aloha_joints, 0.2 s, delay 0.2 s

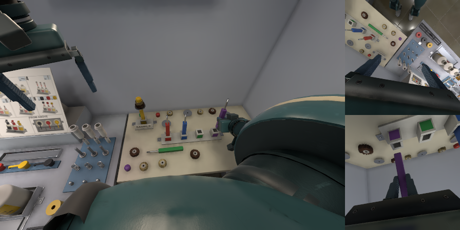R joints -51 35 25 135 0 -47 53, 318 -457 156, 73 -37 -57, 45 90 0, 19. L joints 118 22 -91 94 -63 98 -107, 414 49 448, 0 0 -100, 0 100 0, 110. Torso joints 494. Base. Head -31 47. Camera 97 -41 621, 58 -35 -73, -52 -85 0
[2.064, 0.386, -1.593, 1.633, -1.102, 1.702, -1.868, 1.00, -0.898, 0.619, 0.441, 2.350, 0.004, -0.815, 0.930, 0.17, 0.494, 0.000, 0.000, 0.000, -0.547, 0.822]

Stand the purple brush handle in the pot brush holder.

[2.064, 0.387, -1.593, 1.633, -1.102, 1.702, -1.868, 1.00, -0.860, 0.543, 0.385, 2.277, -0.109, -0.692, 0.929, 0.01, 0.494, 0.000, 0.000, 0.000, -0.547, 0.822]
